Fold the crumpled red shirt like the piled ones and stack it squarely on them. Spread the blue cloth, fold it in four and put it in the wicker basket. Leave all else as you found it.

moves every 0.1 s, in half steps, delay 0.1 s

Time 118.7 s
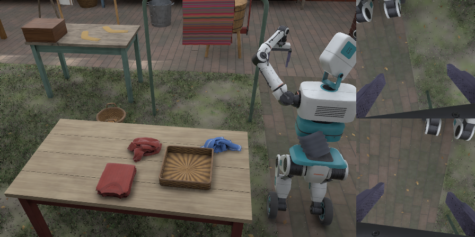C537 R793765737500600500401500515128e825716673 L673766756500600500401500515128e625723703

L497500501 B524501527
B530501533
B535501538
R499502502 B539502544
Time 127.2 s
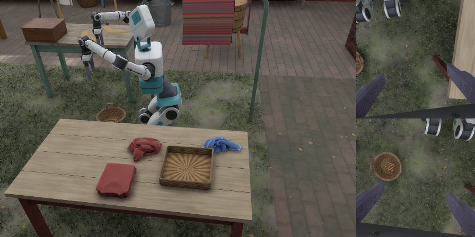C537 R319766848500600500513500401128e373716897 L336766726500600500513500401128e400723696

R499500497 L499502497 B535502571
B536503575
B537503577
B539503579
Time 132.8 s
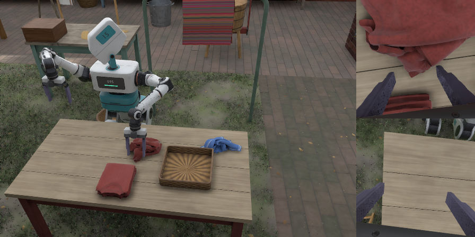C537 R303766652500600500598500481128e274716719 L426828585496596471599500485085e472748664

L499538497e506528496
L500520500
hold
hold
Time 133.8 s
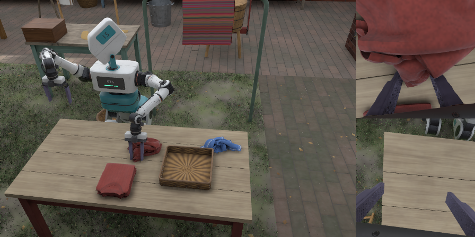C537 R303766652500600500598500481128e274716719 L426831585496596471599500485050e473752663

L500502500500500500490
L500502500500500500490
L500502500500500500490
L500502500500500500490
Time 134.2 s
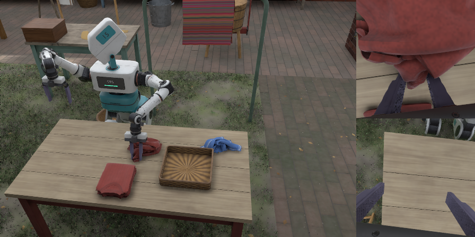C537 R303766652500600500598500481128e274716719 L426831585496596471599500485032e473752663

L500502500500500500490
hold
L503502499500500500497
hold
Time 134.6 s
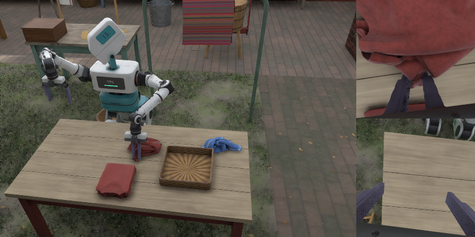C537 R303766652500600500598500481128e274716719 L426831585496596471599500485019e473752663

hold
L500502500500500500491
L500502500500500500491
L500502500500500500495
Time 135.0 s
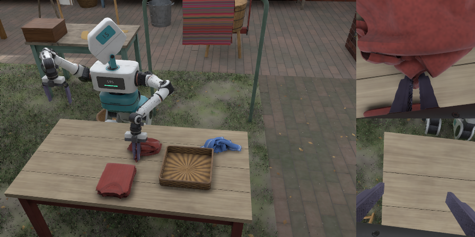C537 R303766652500600500598500481128e274716719 L426831585496596471599500485011e473752663

L500502500500500500495
hold
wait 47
L500484504
L503464510498500499500
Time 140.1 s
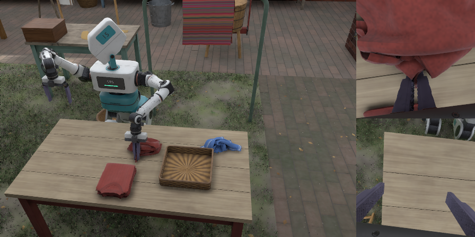C537 R303766652500600500598500481128e274716719 L426830585496596471599500485007e473752664

L504448512
L505444515497500501500
L506440517497500501500
L505434519497500501500e515472521
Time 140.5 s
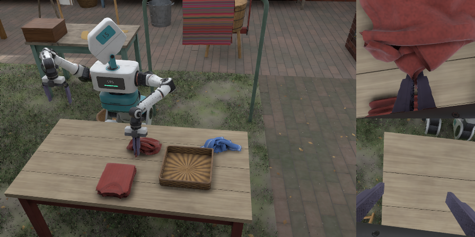C537 R303766652500600500598500481128e274716719 L427820588495595469599500485007e477747668

L504428521497500501500e513468522
L504426521496500500500
L502424522494500500500
L501420524491500501500
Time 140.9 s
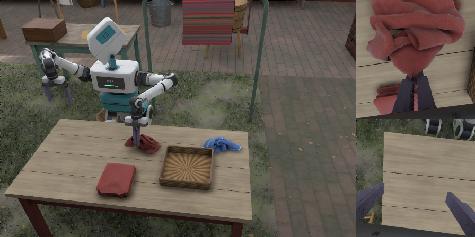C537 R303766652500600500598500481128e274716719 L428802593495593465599500485007e481741673

L500416526489500500500
L500412528488500502500e515472532
L498412532488500502500e516474535
L500410532487500501500e514476534
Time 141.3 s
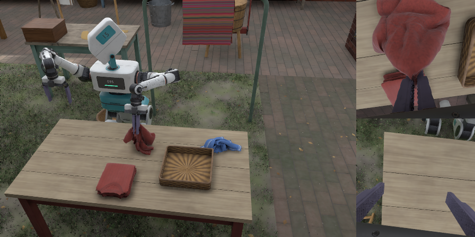C537 R303766652500600500598500481128e274716719 L428785599494590457599500485007e485736681

L501408530486500503500e513478531
L499406530486500503500e510478530
L499408530487500501500
L498406525487500501500
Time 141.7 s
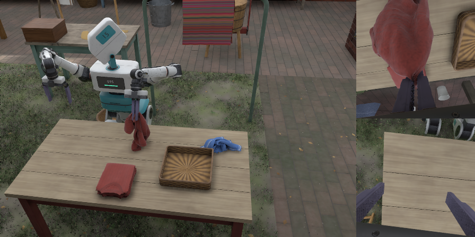C537 R303766652500600500598500481128e274716719 L428764605492585447599500485007e488732687

L499404519484500502500
L498404516484500502500e496474522
L497404514480500503500e493472523
L491404512477500504500e494482515
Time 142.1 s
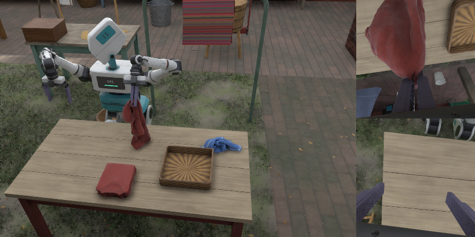C537 R303766652500600500598500481128e274716719 L427741610490576436599500485007e487726692

L487406510477500504500e492488503
L486408509477498504500e488484504
L482410508475498503500e484482502
L478412506478500502500e482484497
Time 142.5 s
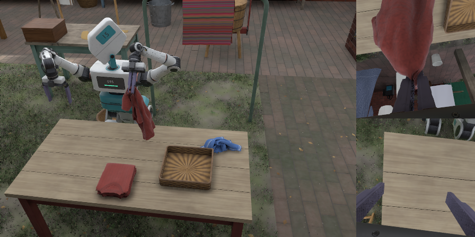C537 R303766652500600500598500481128e274716719 L424720613489563423599500486007e484723693

L476416506480500503500e478480500
L476420506480500503500
L476422506480500503500e477484497
L478428502480500503500e477486493
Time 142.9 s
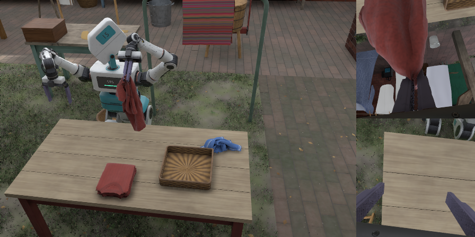C537 R303766652500600500598500481128e274716719 L420704614488552415599500486007e479718693

L478436500482500501500
L480438501484500502500
L480442501486500503500
L485452500488500502500
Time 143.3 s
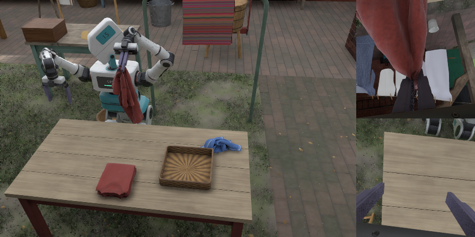C537 R303766652500600500598500481128e274716719 L414688614487539409599500486007e474715692

L491474501493500501500
hold
L500498500
hold
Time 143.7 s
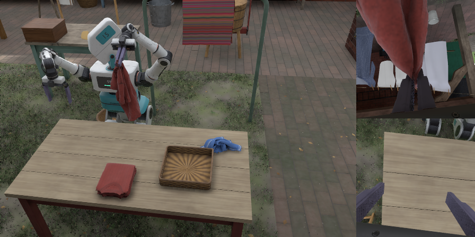C537 R303766652500600500598500481128e274716719 L413685614487537408599500486007e472714693

L500500500
hold
hold
hold
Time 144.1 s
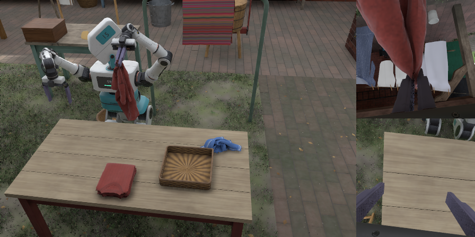C537 R303766652500600500598500481128e274716719 L413685614486536408599500486007e472714693

hold
hold
hold
hold
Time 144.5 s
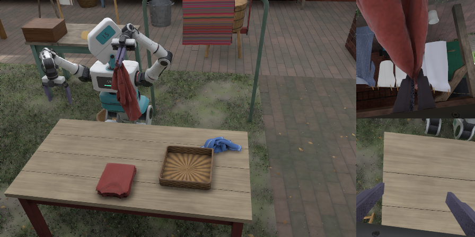C537 R303766652500600500598500481128e274716719 L413685614486537408599500486007e472714693

hold
hold
hold
hold
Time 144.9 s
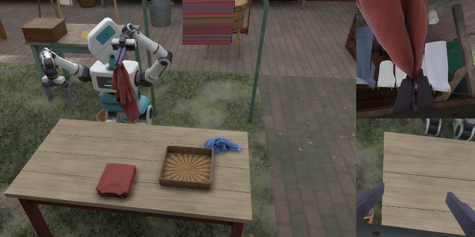C537 R303766652500600500598500481128e274716719 L413685614486537408599500486007e472714693

hold
hold
hold
hold
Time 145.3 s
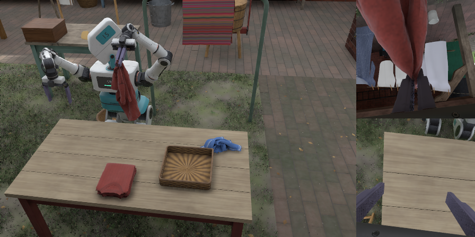C537 R303766652500600500598500481128e274716719 L413685614486537408599500486007e472714693

hold
hold
R506496500494496498500
R513490501489492496500
R517486500485488494500
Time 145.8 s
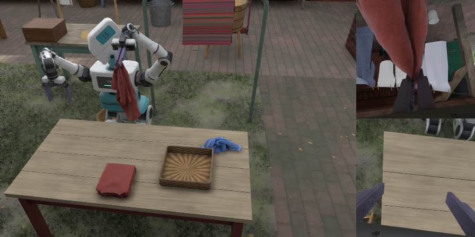C537 R304765652501600497599499483128e272716721 L413685614486537408599500486007e472714693

R520486499485488494500
R522484500483488493500
R523484501481486493500
R523482501480484492500
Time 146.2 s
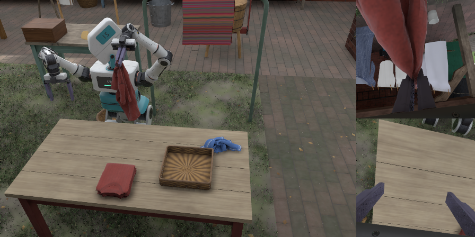C537 R310761652507598483600492495128e268717726 L413685614486537408599500485007e472714693

R526482500478482491500e470520516
R528480500478482491500e468522515
R528480500478482491500
R529478499476482490500
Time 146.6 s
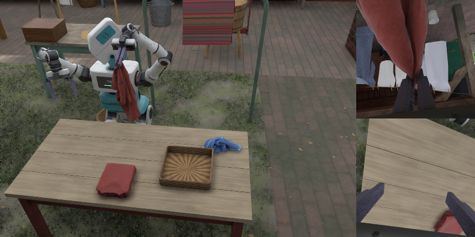C537 R315757652515594470599486508128e262721730 L413685614486537408599500485007e473713693

R530478499474480490500
R530476499474480490500
R530476501474480490500
R532478500474480490500
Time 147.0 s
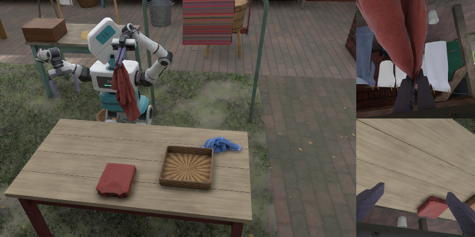C537 R321752652528585455595483526128e257726735 L413685614486537408599500485007e473714693

R532478500474480490500
R530476499474480490500
R530476499474480490500
R530478499476480490500e483524515
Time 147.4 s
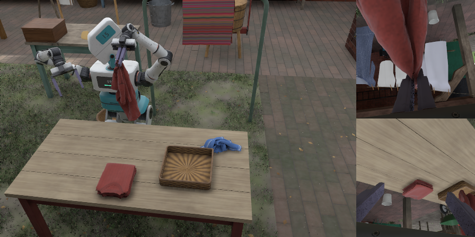C537 R328747652541572445588483544128e252731738 L413685614486537408599500485007e473714693

R530478499476480490500e486522514
R530478501476480490500
R528478500476480490500
R526480500478482491500
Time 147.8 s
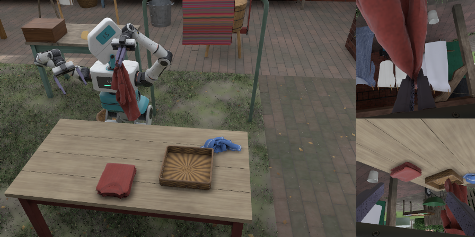C537 R336742652556556439578488561128e249737740 L413685614486537408599500485007e472714693

R526482500478484491500
R526482500480484492500
R523482501480484492500
R522484500481486493500
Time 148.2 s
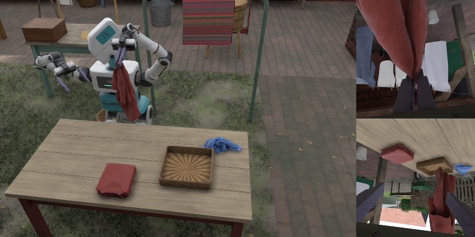C537 R341738652567542439569494572128e247741740 L413685614486537408599500485007e472714693

R520486499484488491500
R520488499486488492500
R515490500489490496500
R508494501493494497500
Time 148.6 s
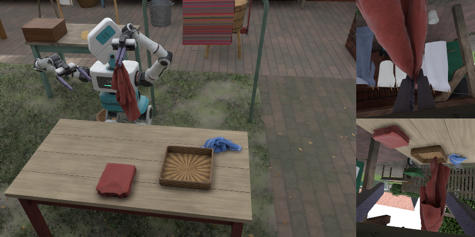C537 R345735652574532441562499578128e246744738 L413685614486537408599500486007e472714693

hold
R500500500500500500500
hold
R500500500
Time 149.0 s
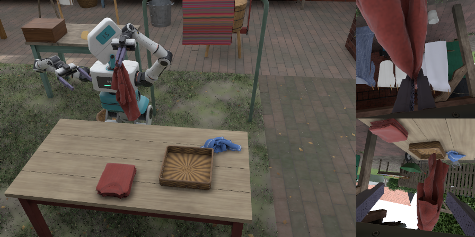C537 R346735652575531441562500579128e245745738 L413685614486537408599500486007e472714693

L498504499500504500500
L498510499500510500500
L500516500500516500500
L499520502501520498500
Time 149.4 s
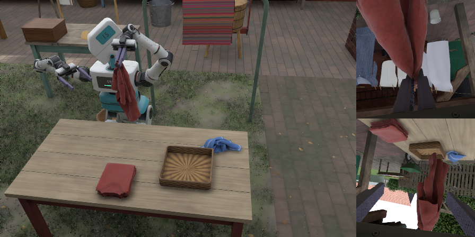C537 R346735652575531441562500579128e245745738 L413686614482536409598500480007e476716692

L497524501501524498500
L496528500503528499500e536534495
L496532499503532499500e536536495
L498532499503532499500
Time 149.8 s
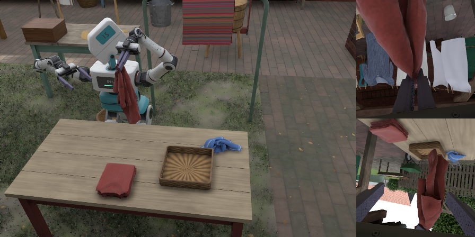C537 R346735652575531441562500579128e245745738 L412692614465538414592499462007e483724690

L497534501503534499500
L496536500503534499500
L496534500503534499500
L497532501503534499500
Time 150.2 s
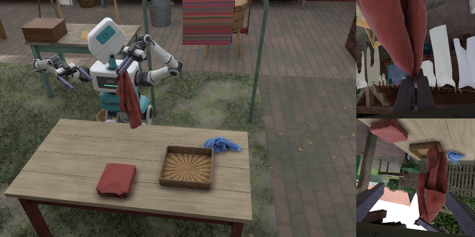C537 R346735652575531441562500579128e245745738 L412700614445539426580499440007e489733688

L497530501502532501500
L497528501500528500500
L497526501501524498500
L497522501503522499500
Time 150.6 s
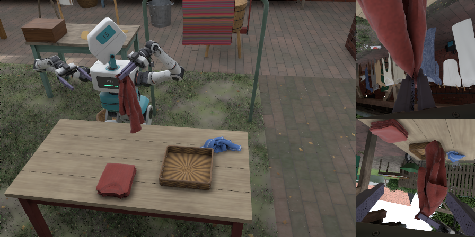C537 R346735652575531441562500579128e245745738 L411707614429540443562499422006e491739685

L497516501502518501500
L498512499500512500500
L500506500500506500500
hold
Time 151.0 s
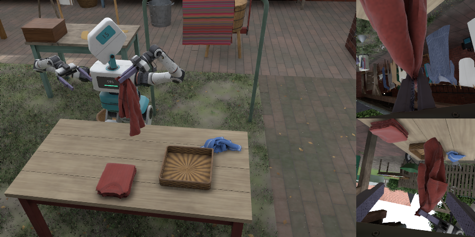C537 R346735652575531441562500579128e245745738 L411710614423540450554500416006e491742684

hold
hold
hold
hold
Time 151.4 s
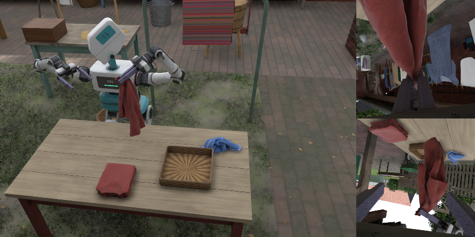C537 R346735652575531441562500579128e245745738 L411710614423541450554500416006e491742684

hold
hold
R500500500500500500496
R506498496500498500500 L499500504501506498500
R514496491500494500487 L497502507501510498500
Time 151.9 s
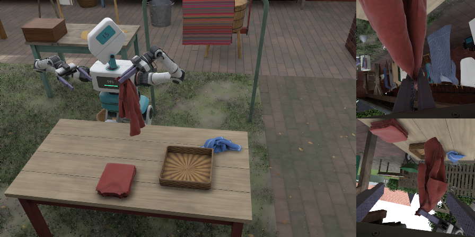C537 R347734651575531442561500579128e246744738 L411709615422541453552500415006e491741684

R523496486500492500500 L496502509501514498500e496498499
R528496483500490500480 L496500511501520498500e491494494
R532492478500488500500 L494498515501524498500
R536492476500486500488e522484457 L493500517501528498500
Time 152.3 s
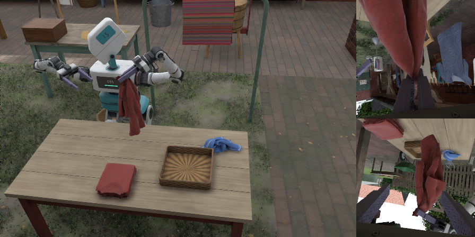C537 R352733648579532448555500583105e249742730 L410710617417542463541500409006e489740682

R540492475500486500500 L495502517501530498500
R540490475498486499489 L494500519501528498500
R540490475498486499500 L493500519501528498500
R538492474500486500492 L493500517501528496500
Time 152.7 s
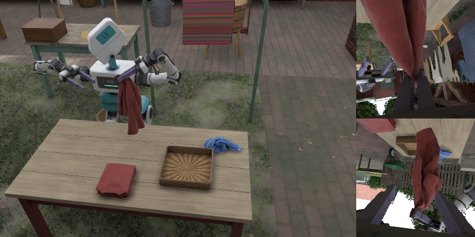C537 R361731642585532457545500589082e254740719 L409710622412543482519500402006e484739677

R535492477500486500500 L494500515501524496500
R529494481500488500496 L494500515501522498500
R522494487501492498500 L497500512501516498500
R517496490501496498500e512510475 L499500508500512500500
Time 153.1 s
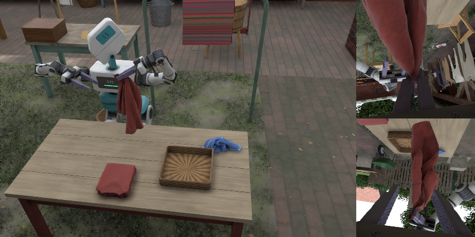C537 R368730638588532465537500593070e260740710 L408710624411545497503501400006e478737673

R509498495498498499500e507508483 L498498506498506499500
hold
R500500500500500500500
R500500500
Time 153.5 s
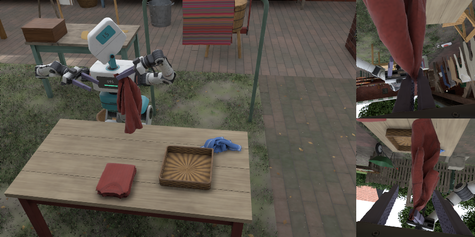C537 R369730637589532466536500593070e261741708 L407710625411546499501500400006e477736673

hold
hold
hold
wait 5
R511502494500496500497
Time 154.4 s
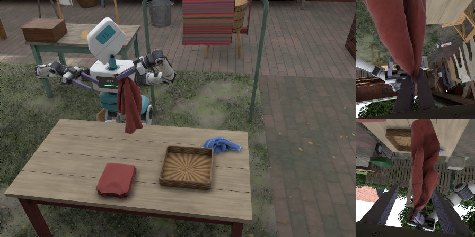C537 R369730637589532466536500593070e261741708 L407710625411546499501500400006e477736673

R525504486500494500491
R537506478499492497500
R546506477499488497484e537522450
R553510476501486498500 L500500500
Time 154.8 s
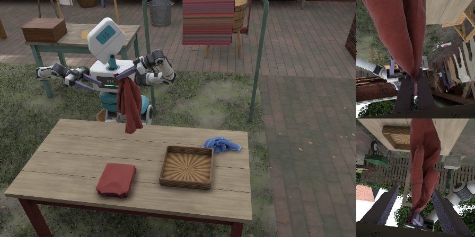C537 R378731632591531474528500596054e267743699 L407710625411546499501500400006e477736673

R558512474499486497493
R564512476499484497500e558524448
R566512479499486497500e564526448
R566514481499492497500e557516460
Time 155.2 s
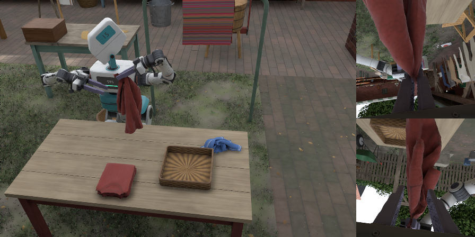C537 R390733628594529483518500598047e280748687 L407710625411546499501500400006e477736673

R564514487e545504475
R558514491500500500500e539498483
R551514492e536498484
R542510493e528498490
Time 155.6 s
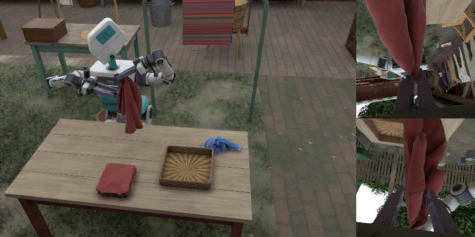C537 R404737625594529485516500599047e290748683 L407710625411546499501500400006e477736673

R532508496
R518504499
hold
hold
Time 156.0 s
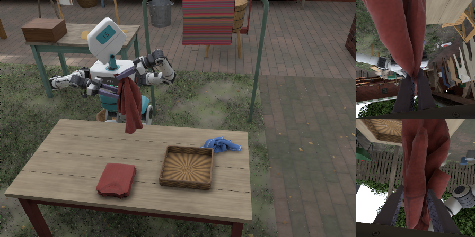C537 R408738625594529484516500599047e293748681 L407710625411546499501500400006e477736673

R497500501500500500473
hold
R500500500
hold
hold
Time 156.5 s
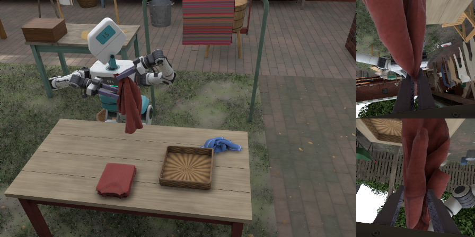C537 R407738625594529484516500599039e293748682 L407710625411546499501500400006e477736673

hold
hold
hold
R500500500500500500490
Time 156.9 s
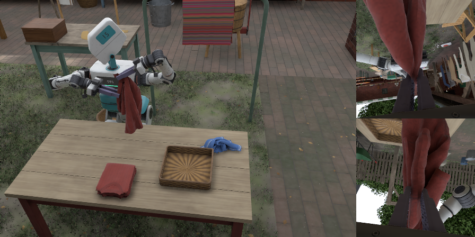C537 R407738625594529484516500599020e293748682 L407710625411546499501500400006e477736673

R500500500500500500490
R500500500500500500495
R500500500500500500495
R500500500500500500495
hold
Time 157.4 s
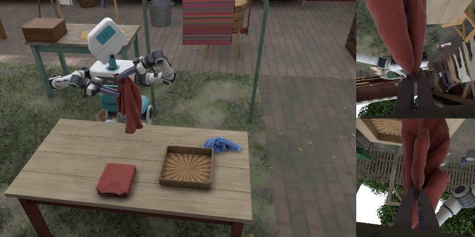C537 R407738625594529484516500599003e293748682 L407710625411546499501500400006e477736673

hold
hold
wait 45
L500502500
R500502500e496496500 Le507496503
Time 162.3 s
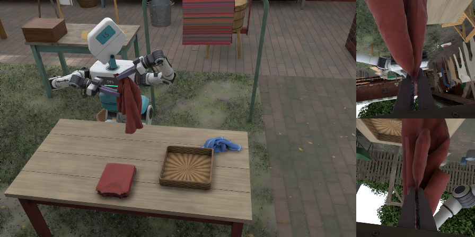C537 R407738625594529484516500599003e293748681 L407710625411546499501500400006e477737673

Re492492499 Le514494503
Re492492499 Le516494502
Re492492499 Le516496502
Re492490499 Le516494502
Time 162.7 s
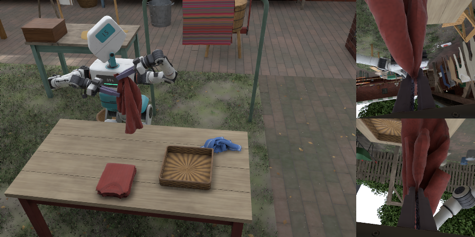C537 R407738625594529484517500599003e291746681 L407710625411546499501500400006e480735674

Re490486498 Le518492503
Re490484498 Le520490504
Re490484498 Le521488506
Re490484498 Le521488506
